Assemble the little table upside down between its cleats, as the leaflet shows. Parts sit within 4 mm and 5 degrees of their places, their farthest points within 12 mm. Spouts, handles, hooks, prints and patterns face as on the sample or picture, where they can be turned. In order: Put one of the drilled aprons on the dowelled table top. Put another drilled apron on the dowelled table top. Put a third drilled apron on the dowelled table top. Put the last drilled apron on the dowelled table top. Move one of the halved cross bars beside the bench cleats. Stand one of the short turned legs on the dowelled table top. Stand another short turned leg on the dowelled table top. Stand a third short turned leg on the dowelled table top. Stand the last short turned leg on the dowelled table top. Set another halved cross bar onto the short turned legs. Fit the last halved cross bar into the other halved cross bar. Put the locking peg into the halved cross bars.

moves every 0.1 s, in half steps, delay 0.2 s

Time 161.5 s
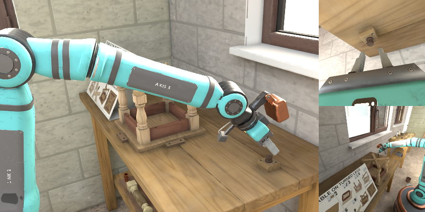C523 R579630451560578516474500597040

R499544502
R500538500
R498528499
R498514499
hold
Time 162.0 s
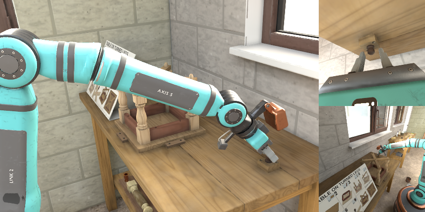C523 R579638451560579516474500597040

hold
R498500499500500500469
hold
R498498499
hold
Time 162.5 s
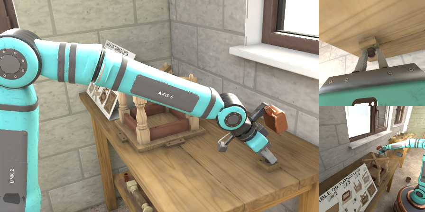C523 R579639451560578516474500597021

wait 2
R498468501
R498436501
R493394502
R484372506
R458372518
R427384532
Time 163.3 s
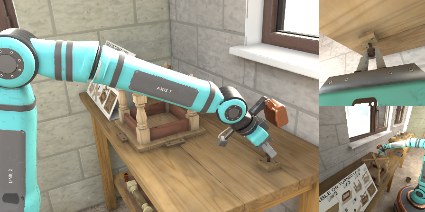C523 R579630451560579516474500597020

R399402545
R382420555
R372434561
R367444564
R367450566
